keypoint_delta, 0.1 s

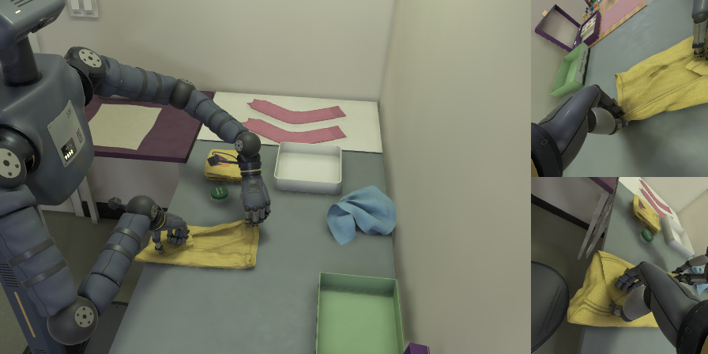R -268 1022 1032, -3 100 -7, 42 8 90, 32, tips 15 23 124, 21 70 125, 4 70 125, -12 71 122, -27 73 110. L -37 999 1107, -1 100 4, -20 -4 98, 0, tips 15 -37 126, 20 -53 126, 4 -51 127, -12 -47 122, -28 -49 109. Base. Camera 1042, 1 60 80, 100 -1 0

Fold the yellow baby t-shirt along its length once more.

R501502500498500495501501503t500500500i501502500m500501501r500500500l500500500 L502496488499499509497501508t502476491i500511496m501509496r500500500l500500500 B500500500
